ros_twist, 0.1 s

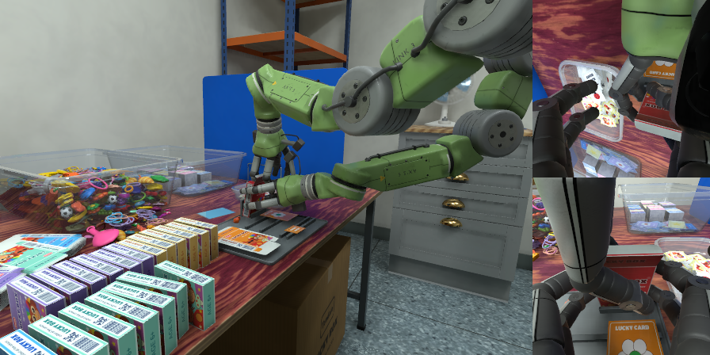R 546 -46 58, 97 -1 -26, -1 -100 0, 59, tips 18 -37 146, 18 37 146, -18 38 146, -18 -37 146. L 523 -98 91, 13 -36 -92, 6 93 -35, 56, tips 18 36 147, 18 -35 147, -18 -36 147, -18 36 147. Base. Camera 98 622 269, 52 -83 -20, -85 -53 1

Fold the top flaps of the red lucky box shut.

right_twist: {linear: {x: 0.000, y: 0.000, z: 0.000}, angular: {x: 0.00, y: 0.00, z: 0.00}}
right_gripper: {position: 0.044}
right_thumb: {thumb_x: 0.000, thumb_y: 0.000, thumb_z: 0.000}
right_index: {index_x: 0.000, index_y: 0.000, index_z: 0.000}
right_middle: {middle_x: 0.000, middle_y: 0.000, middle_z: 0.000}
right_ring: {ring_x: 0.000, ring_y: 0.000, ring_z: 0.000}
left_twist: {linear: {x: 0.000, y: 0.000, z: 0.000}, angular: {x: 0.00, y: 0.00, z: 0.00}}
left_gripper: {position: 0.056}
left_thumb: {thumb_x: 0.000, thumb_y: 0.000, thumb_z: 0.000}
left_index: {index_x: 0.000, index_y: 0.000, index_z: 0.000}
left_middle: {middle_x: 0.000, middle_y: 0.000, middle_z: 0.000}
left_ring: {ring_x: 0.000, ring_y: 0.000, ring_z: 0.000}
cmd_vel: {linear: {x: 0.000, y: 0.000}, angular: {z: 0.00}}
